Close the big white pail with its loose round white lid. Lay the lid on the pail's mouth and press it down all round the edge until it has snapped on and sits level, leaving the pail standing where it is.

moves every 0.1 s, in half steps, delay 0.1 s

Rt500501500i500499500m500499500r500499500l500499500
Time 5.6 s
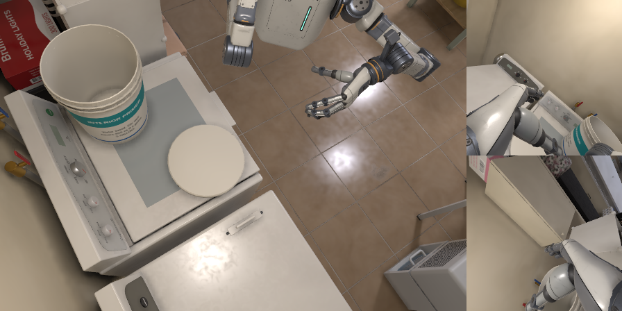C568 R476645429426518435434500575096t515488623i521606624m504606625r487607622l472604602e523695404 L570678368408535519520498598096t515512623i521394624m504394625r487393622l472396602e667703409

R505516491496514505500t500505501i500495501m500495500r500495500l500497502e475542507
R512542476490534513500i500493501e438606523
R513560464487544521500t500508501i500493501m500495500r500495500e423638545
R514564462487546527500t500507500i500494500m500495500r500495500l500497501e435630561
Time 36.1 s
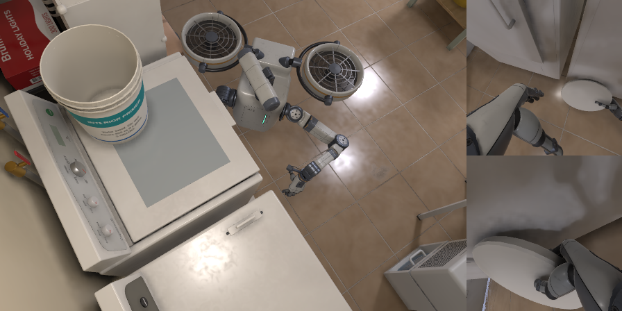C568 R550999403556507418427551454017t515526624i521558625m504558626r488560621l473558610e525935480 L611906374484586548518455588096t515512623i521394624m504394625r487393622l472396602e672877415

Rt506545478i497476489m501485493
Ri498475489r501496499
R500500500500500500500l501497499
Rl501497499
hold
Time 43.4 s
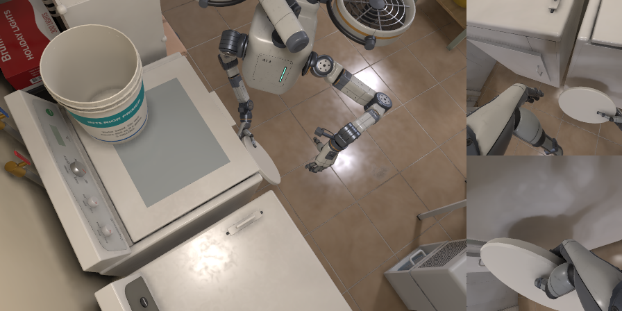C568 R563892411557507418427551454015t514527624i520558626m503557625r487557621l474556609e528830499 L611807374484586548518455587096t515512623i521394624m504394625r487393622l472396602e672777415

R500492500t502545477m502488495l500499500 L500492500
R500486500e500486500 L500484500e499486497
R500478500e501476498 L500478500e500476500
R500472500e499472497 L498474499e500470500
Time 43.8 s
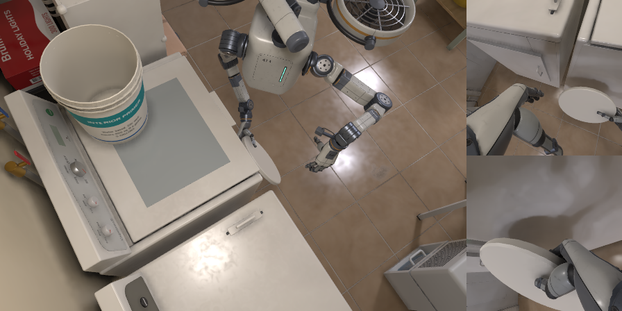C568 R563890411557507418427551454015t514527624i520558626m504558625r487557621l473557609e528827499 L611804374484586548518455588096t515512623i521394624m504394625r487393622l472396602e672774415

R500466500e498468499 L500470500e500466500
R500460500e498462499 L500462500e500462500
R500456500e499458502 L500456500e499458497
R500450500e498456506 L500450500e497458497
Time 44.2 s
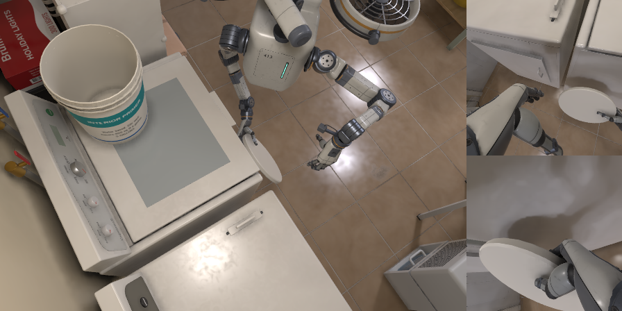C568 R563882411557507418427551454015t514527624i520558626m504558625r487557621l473557609e528819499 L611797374484586548518455588096t515512623i521394624m504394625r487393622l472396602e672766414

R500450500e498456508 L500450500e499458497
R500456500e499460502 L499458502e499460497
R500458500r501495498l500498499e500460500 L499460502e500460500
R500458500e498460499 L500460500e500460500
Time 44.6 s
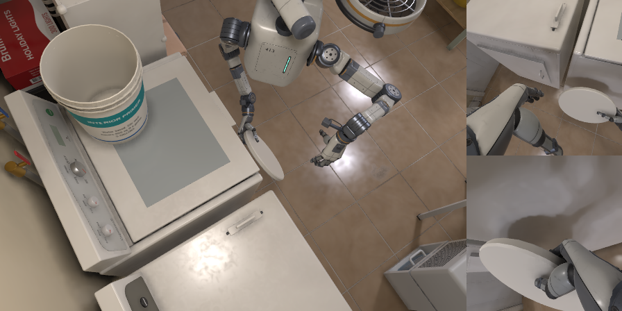C568 R563873411557507418427551454015t514527624i520558626m504558625r487557621l473557609e528812500 L611788374484586548518455588096t515512623i521394624m504394625r487393622l472396602e671760414

R500458500e498460499 L500458500e499460497
R500458500e498460499 L500458500e499458497
R500462500e499460497 L500462500e500460500
R500458500e498460499 L500460500e500458500
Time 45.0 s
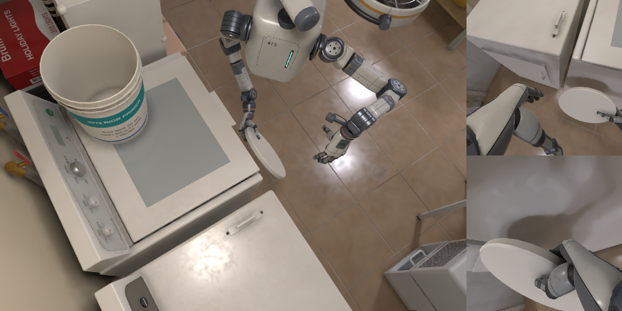C568 R563863411557507418427551454015t514527624i520558626m504558625r488557621l473556609e528801500 L611778374484586548518455587096t515512623i521394624m504394625r487393622l472396602e671749414

R500458500e498460499 L500460500e500460500
R500458500e499460502 L500458500e499460497
R500462500e499462497 L500462500e500462500
R500460500e498460499 L500460500e500460500
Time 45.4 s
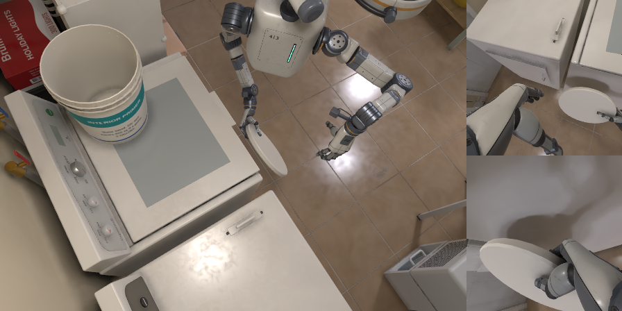C568 R563855411557507418427551454015t514527624i520558626m504558625r488557621l473556609e528795501 L611770374484586548518455587096t515512623i521394624m504394625r487393622l472396602e671742414

R500458500e500460500 L500460500e500460500
R500460500e500460500 L500460500e500460500
R500460500e499460497 L500462500e500460500
R498460499e499460497 L500460500e500458500
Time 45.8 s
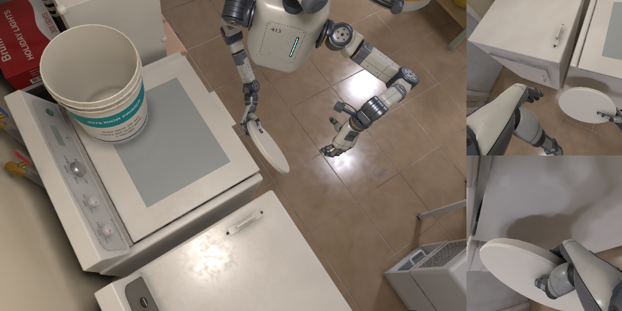C568 R563846411557507418427551454015t514527624i520558626m504558625r488557621l473556609e528784500 L611760374484586548518455587096t515512623i521394624m504394625r487393622l472396602e671731414

R500460500e499460497 L500460500e500460500
R500456500e497460501 L500458500e499460497
R500456500e499460502 L500458500e499460497
R500460500e500460500 L500460500e500460500
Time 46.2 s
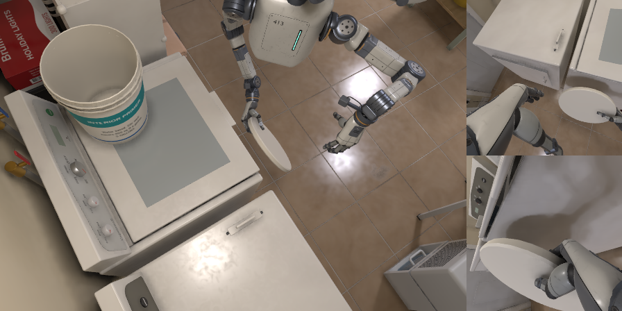C568 R563836411557507418427551454015t514527624i520558626m504558625r488557621l473556609e528775501 L611751374484586548518455588096t515512623i521394624m504394625r487393622l472396602e671722414

R500460500e499460497 L499462502e500460500
R500456500e498458499 L499458502e500458500
R500458500e499460497 L500458500e500458500
R500458500e498460499 L500458500e500458500
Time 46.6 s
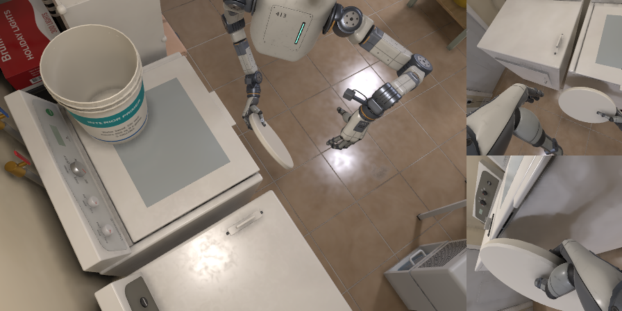C568 R563827411557507418427551454015t514527624i520558626m504558625r488557621l473556609e528766500 L611742374484586548518455588096t515512623i521394624m504394625r487393622l472396602e671713414

R500460500e499460497 L500462500e500458500
R500460500t503545477r500496498e499458497 L500460500e500458500
R500458500e499458497 L500458500e500458500
R501454498e499458502 L500454500e499456497
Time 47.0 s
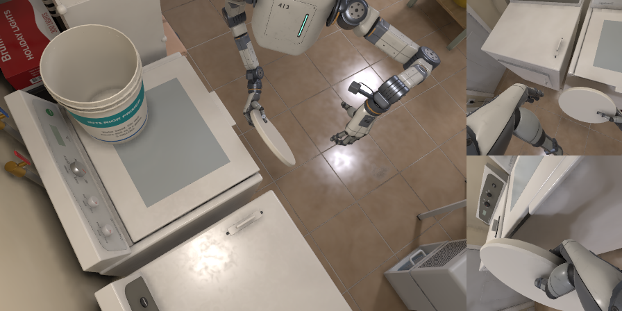C568 R563820411557507418427551454015t514527624i520558626m504558625r488557621l473556609e528759500 L611735374484586548518455587096t515512623i521394624m504394625r487393622l472396602e671706414

R500458500e500460500 L500460500e500460500
R500460500e498460499 L502462501e500460500
R500458500e498460499 L500460500e500460500
R500458500e498460499 L500458500e498458499
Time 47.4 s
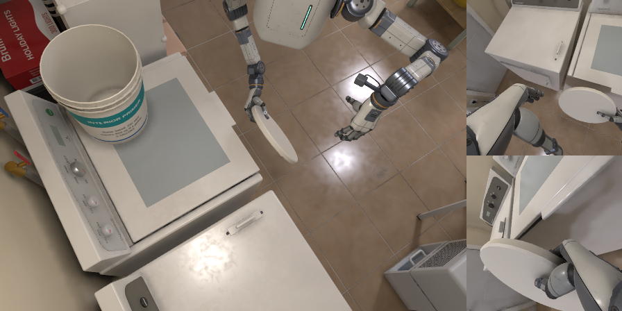C568 R563810411557507418427551454015t514527624i520558626m504558625r487557621l473556609e528748500 L611725374484586548518455587096t515512623i521394624m504394625r487393622l472396602e671695414

R500460500e498460499 L500458500e498460499
R500460500e498460499 L500460500e500460500
R500460500e498460499 L500462500e500460500
R500462500e499460497 L500464500e500460500
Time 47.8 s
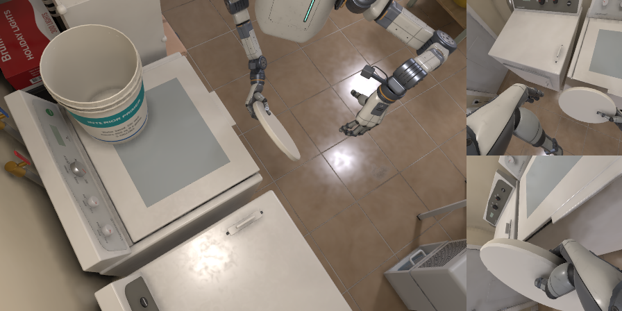C568 R563802411557507418427551454015t514527624i520558626m504558625r487557621l473556609e528741500 L611717374484586548518455587096t515512623i521394624m504394625r487393622l472396602e671689414

R500464500e500462494 L500466500e500460500
R500470500e499464489 L500470500e501460503
R500476500e500472492 L500478500e501470503
R500482500e499484497 L500484500e500482500
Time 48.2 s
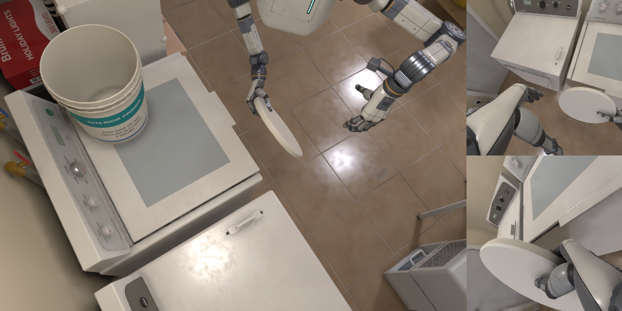C568 R563794411557506418427551454015t514527624i520558626m504558625r487557621l473556609e528733499 L611709374484586548518455587096t515512623i521394624m504394625r487393622l472396602e672680414

R500490500e499492502 Le500492500
Re499498502
L501498503
hold
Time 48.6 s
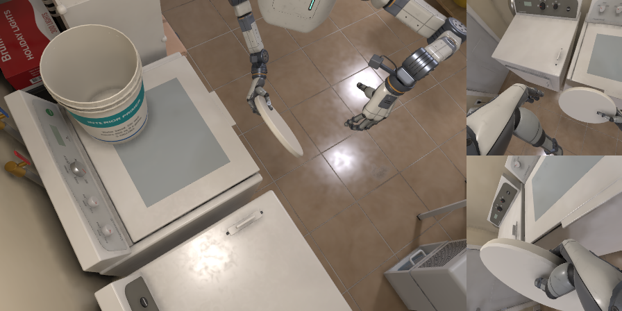C568 R563792411557507418427551454015t514527624i520558626m504558625r487557621l473556609e528730499 L611707374484586548518455587096t515512623i521394624m504394625r487393622l472396602e672677415

L500498500
hold
R492488491496504499500
R474464469490512499500
R460442452483520501500
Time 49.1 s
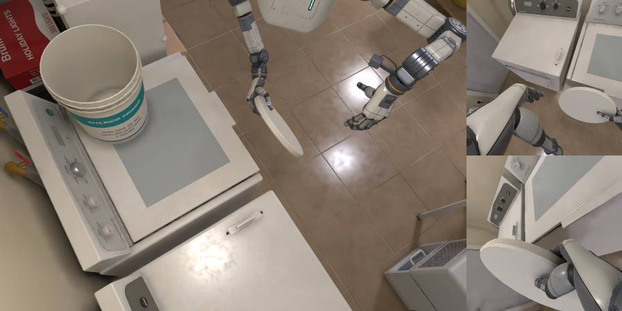C568 R562791410556506417427551454015t514527624i520558626m504558625r487557620l473556609e528730499 L611707374484586548518455588096t515512623i521394624m504394625r487393622l472396602e672677415

R455430450481524500500e502498501
R457426457481524500500e499498502
R457422462481524500500
R457422464482524498500
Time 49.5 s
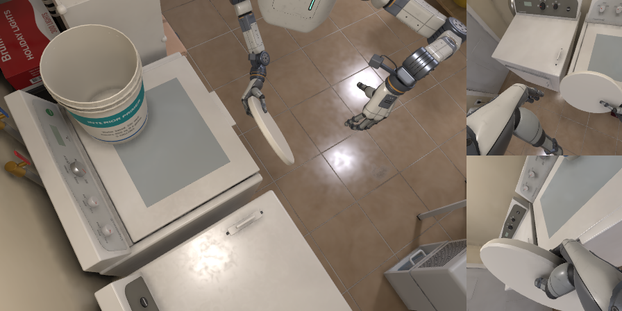C568 R551775399539494408419544462015t514527624i520558626m504558625r487557621l473556609e529730500 L611707374484586548518455587096t515512623i521394624m504394625r487393622l472396602e672677415

R452424466480524498500e501502498
R446428466480526498500e481508486
R439436466482526498500e469514472
R431444466482528498500t504545477m500488495r501497499l500499500e461514463
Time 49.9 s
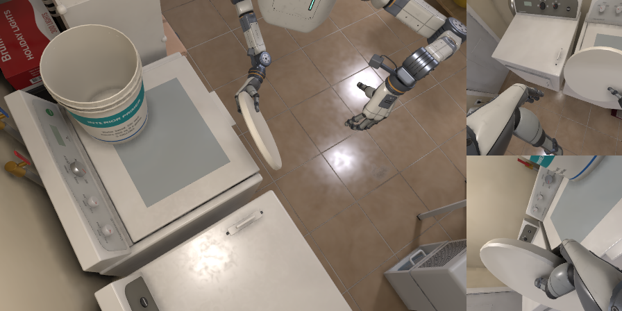C568 R539758392521481404413541473015t514527624i520558626m504558625r487557621l473556609e527731498 L611707374484586548518455587096t515512623i521394624m504394625r487393622l472396602e672677415

R427450467480528498500e456516453
R424456470478530497500e455514448
R418458474478532497500e455510448
R415458478480532496500e470506455
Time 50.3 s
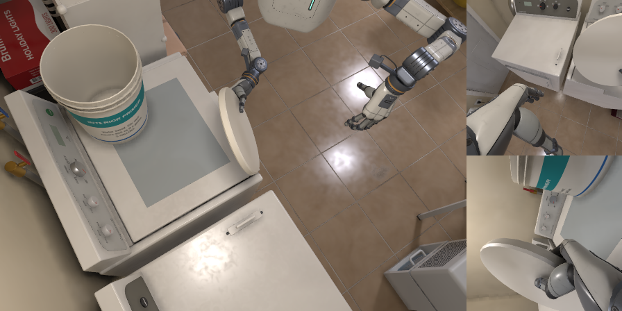C568 R524749386503469405409539484015t514527624i520558626m503558626r488557621l473556609e520733490 L611707374484586548518455588096t515512623i521394624m504394625r487393622l472396602e672677415

R416458482481532494500e487506467
R420458488479532493500
R424456495480532492500e491502468
R430454501480532490500e487500469
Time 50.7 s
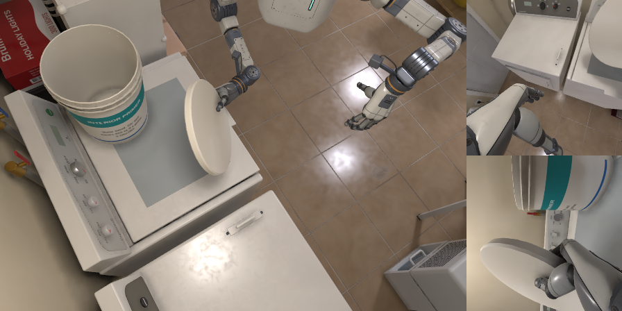C568 R503738383476454414410543503015t514527624i520558626m503558626r488557621l473556609e515735480 L611707374484586548518455588096t515512623i521394624m504394625r487393622l472396602e672677415

R436448505480532490500e496502474
R444444512480532490500e494502473
R451442516481530488500e491500474
R456442522481530486500e493500475
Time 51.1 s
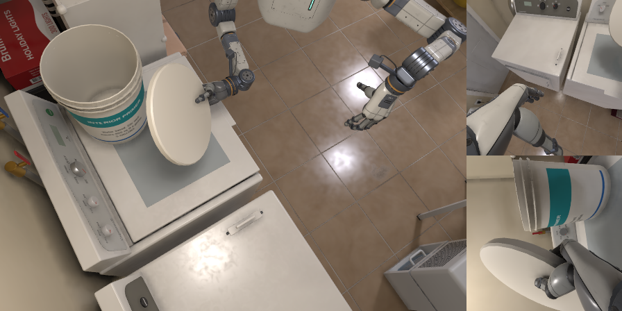C568 R490728385456447428415550515015t514527624i520558626m503558626r488557621l473556609e514735475 L611707374484586548518455587096t515512623i521394624m504394625r487393622l472396602e672677415

R459442525482530484500e492498472
R463444526480530483500e496498472
R466446529481530481500e506500473
R470452530481528479500
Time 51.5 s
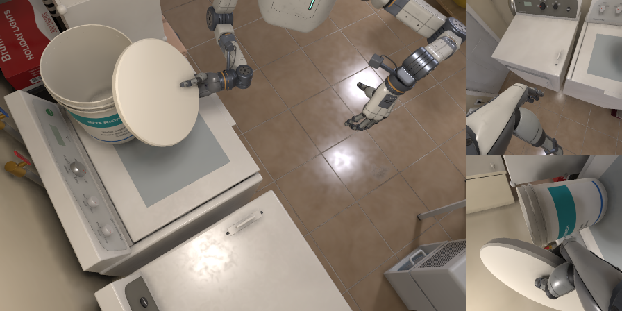C568 R480716391435446447427563525015t514527624i520558626m503558626r488558621l473557609e512735470 L611707374484586548518455588096t515512623i521394624m504394625r487393622l472396602e672677415

R473456533481526479500
R473462533482524478500
R471470533481522475500
R472476531481520475500
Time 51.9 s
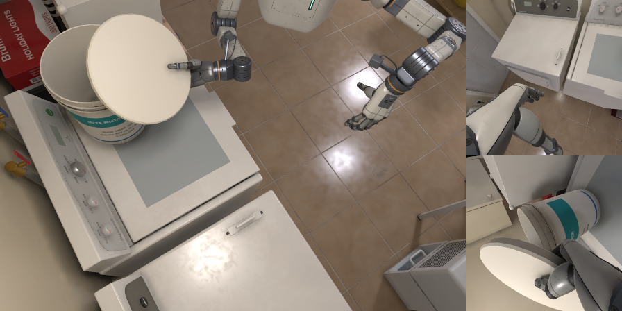C568 R472707400416455471448580529015t514527624i520558626m503558626r488558621l473557609e517735462 L611707374484586548518455587096t515512623i521394624m504394625r487393622l472396602e672677415

R472482531481518475500
R470488528481516473500
R469494526482514471500
R468502523480512471500
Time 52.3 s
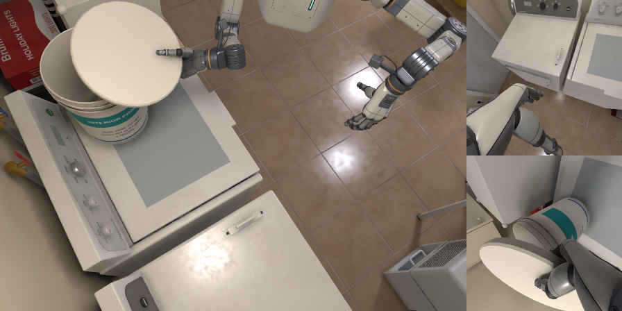C568 R466704406406469486466591523015t514527624i520558626m503558626r488558621l473557609e519734458 L611707374484586548518455588096t515512623i521394624m504394625r487393622l472396602e672677415

R464508520480508471500
R467510517483504474500
R482504509490502486500
hold
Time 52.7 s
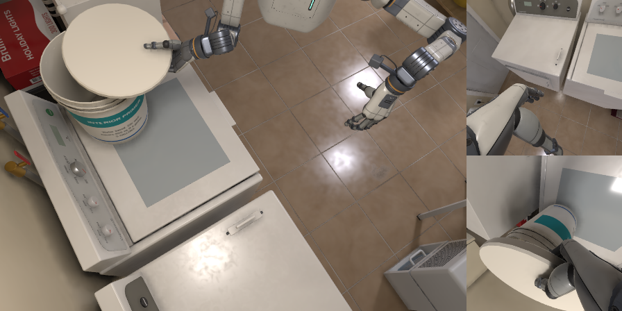C568 R458707411401491495491599510015t514527624i520558626m503558626r488558621l473557609e519733452 L611707374484586548518455588096t515512623i521394624m504394625r487393622l472396602e672677415

hold
R502500501501500503500
R500502500
R497516501496500499500
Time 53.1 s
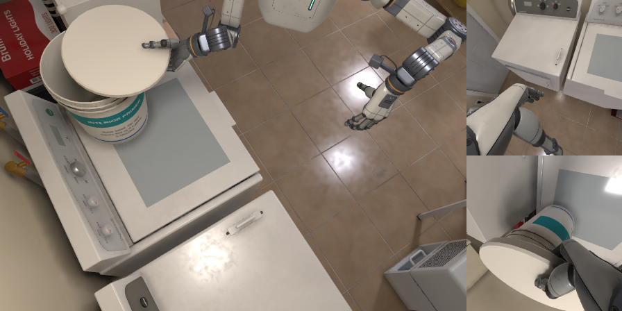C568 R458707411400491495491599510015t514527624i520558626m503558626r488558621l473557609e519733453 L611707374484586548518455588096t515512623i521394624m504394625r487393622l472396602e672677415

R494536505492500493500
R494548506490500491500
R494546505492500491500
R497538503495500494500
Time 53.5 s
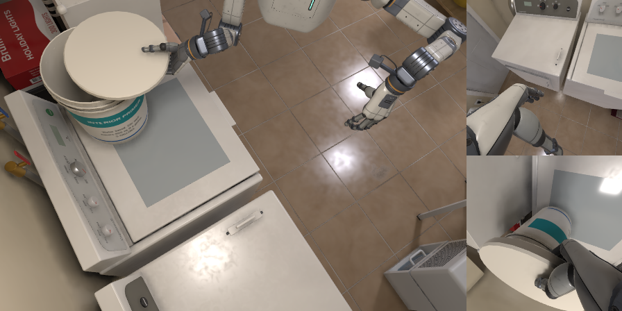C568 R457714412400495496495600506015t514527624i520558626m503558626r488558621l473557609e521734456 L611707374484586548518455588096t515512623i521394624m504394625r487393622l472396602e672677415

R499528502
R502514501
R502504501
hold
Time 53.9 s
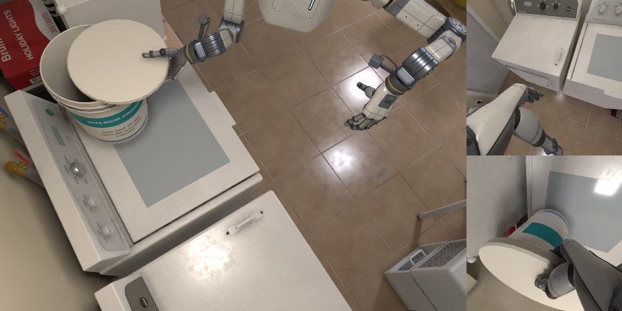C568 R457720412400498496497600504015t514527624i520558626m503558626r488558621l473557609e523735460 L611707374484586548518455588096t515512623i521394624m504394625r487393622l472396602e672677415

hold
R500502500t502529490i500483493m501493497r500498499
Rt500505499i500497499m500499500r500499500l500499500
R500500500t500498500i499502500m500502500r500502500l500502500
Rt500497499i499504500m500504500r500504500l500503500
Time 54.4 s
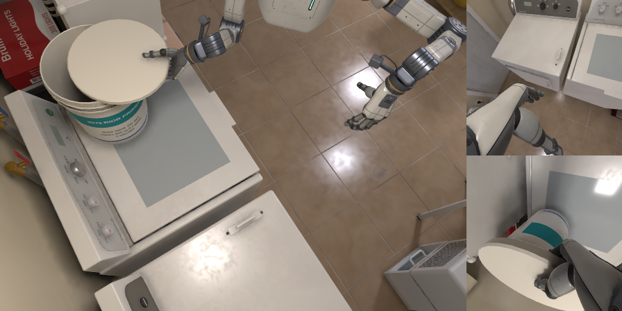C568 R457720412400498496497600504018t515525625i521558626m503558626r488558621l473556609e523735460 L611707374484586548518455588096t515512623i521394624m504394625r487393622l472396602e672677415

Rt500495499i500509500m500510500r500509500l498512500
Rt500485499i500521499m500519499r500520501l498520500
Rm501516500l500519500
Rt500493500i500512500m501512500r500512500l501513500
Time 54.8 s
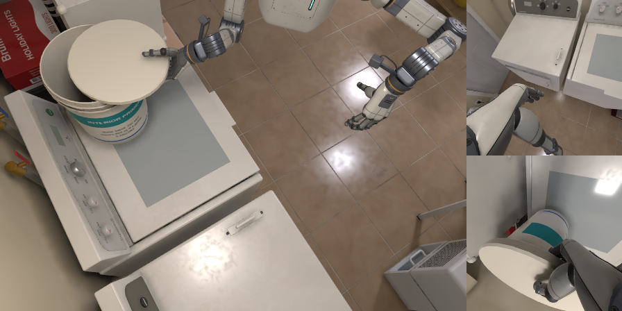C568 R457720412400498496497600504043t515515624i520573625m503573625r488573622l471573610e523735460 L611707374484586548518455588096t515512623i521394624m504394625r487393622l472396602e672677415

Rt500501500l501507500
hold
Ri501500500r500501500
hold
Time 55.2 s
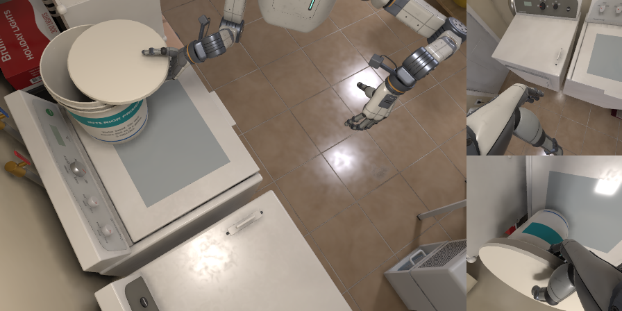C568 R457720412400498496497600504052t515513624i521580626m504580626r488580621l472583610e523735460 L611707374484586548518455588096t515512623i521394624m504394625r487393622l472396602e672677415

R500498500
hold
R500498500
R500498500
R500496500
hold
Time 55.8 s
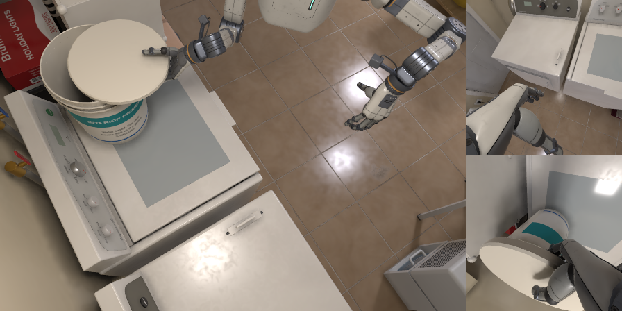C568 R457720412400498496497600504052t515513624i521581626m504580626r488581621l472583610e522735459 L611707374484586548518455588096t515512623i521394624m504394625r487393622l472396602e672677415

R504498499
R516500501
R535500501e498502512
R556502501499498502500e500504519
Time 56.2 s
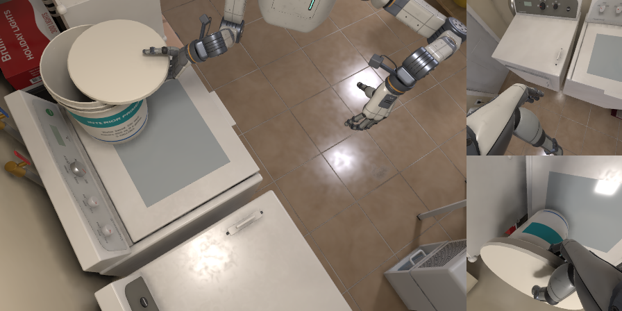C568 R459719413400498496498600504052t515513624i521581626m504580626r488581621l472583610e523735460 L611707374484586548518455588096t515512623i521394624m504394625r487393622l472396602e672677415

R568502502500500506500e518504522
R574504504498500512500e520504523
R577506503499500516500e517504526
R575506502500500521500e509502524
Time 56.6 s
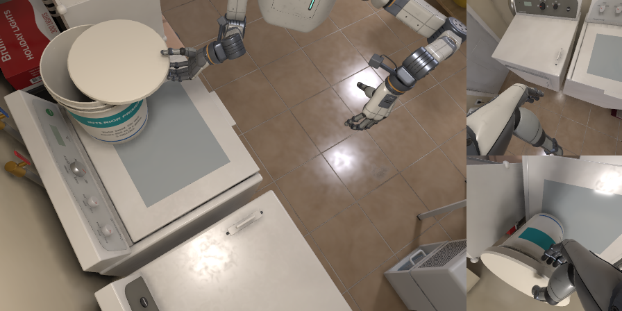C568 R474719413401491495491600503052t515513624i521581626m504580626r488581621l472583610e526736466 L611707374484586548518455587096t515512623i521394624m504394625r487393622l472396602e672677415

R562506503498500518500e507500519
R530504503499500510500
R508500500
hold
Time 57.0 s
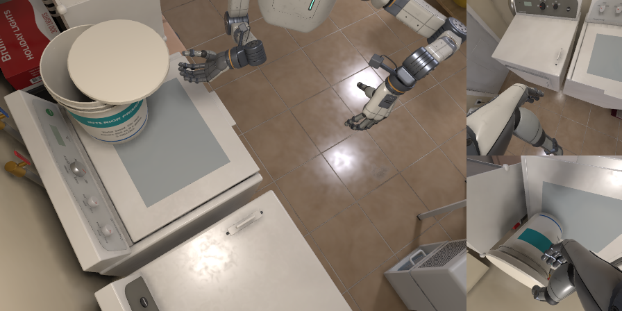C568 R485720414402481495480598502052t515513624i521581626m504580626r488581621l472583610e527736468 L611707374484586548518455588096t515512623i521394624m504394625r487393622l472396602e672677415

hold
R499502497475504499500t500505501i500495500m500495500r500495500l500497500
R502504494451508497500
R504504495442510497500t501504500i500498500m500499500l500496500
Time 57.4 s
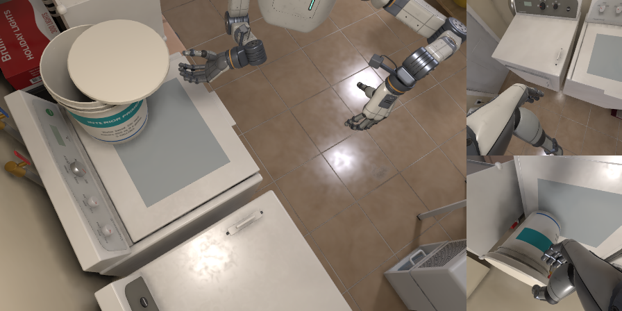C568 R485720413402481502481597485045t515516625i521577626m504577626r488577622l473581610e528736469 L611707374484586548518455588096t515512623i521394624m504394625r487393622l472396602e672677415

R504502495440510498500t501518497i500491499m500495499
R502500494440510498500t501507499i500496499m500497499
R501500496442510497500t500497500i500501500m500499500e481500513
R501502496440508498500e467500513
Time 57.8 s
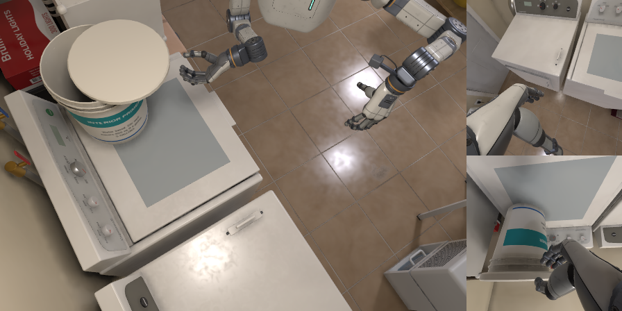C568 R485721413402486516480585451030t516527623i521571625m504573625r488576621l473578610e529736471 L611707374484586548518455588096t515512623i521394624m504394625r487393622l472396602e672677415

R501502496440508498500i500503501
R503500497442510497500
R503500497442510497500
R503500497440510498500
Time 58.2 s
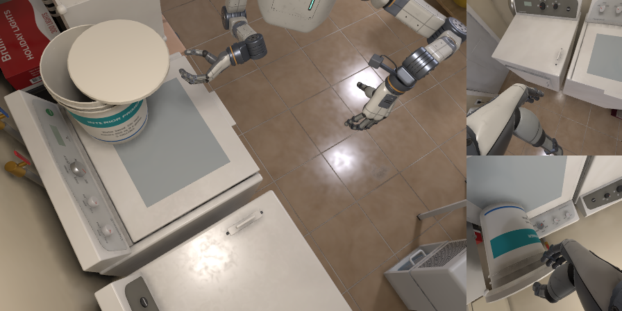C568 R486721413404499528476551418042t515519624i521576626m504575625r488576621l473578610e525736475 L611707374484586548518455588096t515512623i521394624m504394625r487393622l472396602e672677415

R501500496442508499500e475498513
R501500496442508499500e462498509
R501500498440510496500
R503500499440510496500
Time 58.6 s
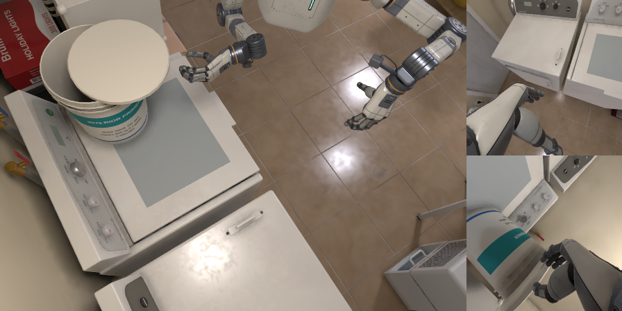C568 R486722412406512531471517406042t515519624i521576626m504575625r488576621l473578610e521736478 L611707374484586548518455588096t515512623i521394624m504394625r487393622l472396602e672677415

R503500499442510497500e495498511
R503500499442510499500
R502502501440510498500
R502502501440510496500
